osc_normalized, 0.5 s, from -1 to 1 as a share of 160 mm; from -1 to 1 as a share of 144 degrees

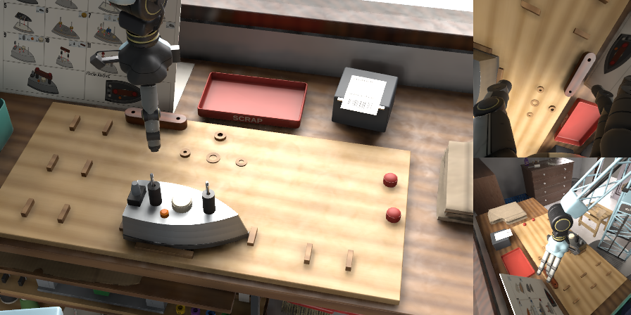R 722 -228 117, 1 1 -100, 100 4 1, 152, tips 0 -89 176, 30 123 158, 0 87 178, -30 123 159. Base. Camera -401 -324 1088, 71 -5 -71, -8 -100 -2

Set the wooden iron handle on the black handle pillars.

[0.334, 0.011, -0.178, 0.002, -0.002, 0.347, -0.99, 0.000, 0.000, 0.000, 0.000, 0.000, 0.000, 0.000, 0.000, 0.000, 0.000, 0.000, 0.000, 0.000, 0.000, 0.000]
